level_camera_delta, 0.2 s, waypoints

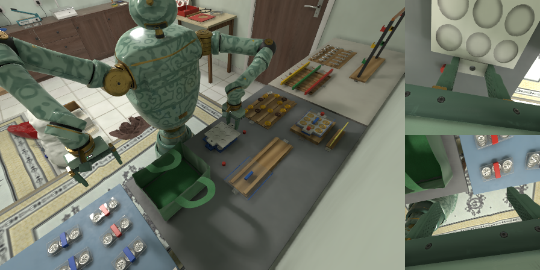R -367 526 343, 0 100 0, -73 0 -68, 110. L 119 691 711, 1 100 -1, -68 1 73, 44. Base. Camera 741, -4 73 68, 100 6 0

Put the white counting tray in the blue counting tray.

R500500500 L490503503500500501487
